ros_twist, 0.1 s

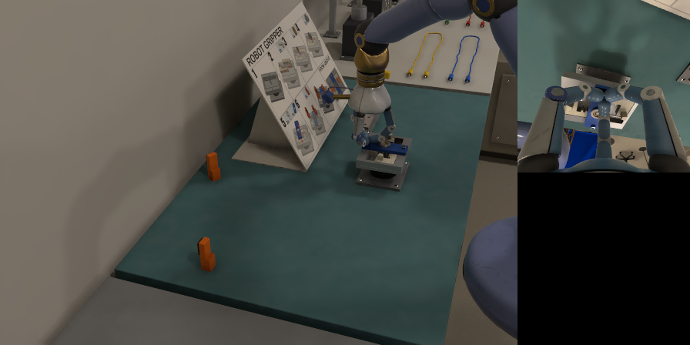R 479 -200 78, -1 0 -100, -26 -97 0, 3, tips 0 -9 132, 9 6 132, -8 5 132. Camera 235 1071 817, 32 -78 -54, -94 -35 -4

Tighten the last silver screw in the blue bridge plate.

twist: {linear: {x: 0.000, y: 0.000, z: 0.000}, angular: {x: 0.03, y: 0.00, z: -2.10}}
gripper: {position: 0.000}
thumb: {thumb_x: 0.000, thumb_y: 0.000, thumb_z: 0.000}
index: {index_x: 0.000, index_y: 0.000, index_z: 0.000}
middle: {middle_x: 0.000, middle_y: 0.000, middle_z: 0.000}
